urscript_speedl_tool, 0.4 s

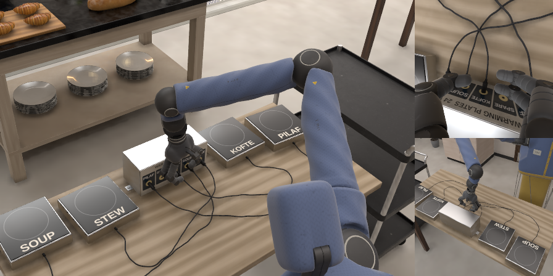R 2 1286 1356, 16 98 13, -69 21 -69, 45, tips 0 -35 159, 15 33 160, -15 32 160. Camera 1371, 4 64 77, 100 -6 0

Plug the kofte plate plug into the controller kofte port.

speedl(in_tool([0.111, -0.025, -0.176, -0.32, -0.06, -0.03]), a=5)
rq_move(179)
set_thumb([0.000, 0.000, 0.000])
set_index([0.000, 0.000, 0.000])
set_middle([0.000, 0.000, 0.000])
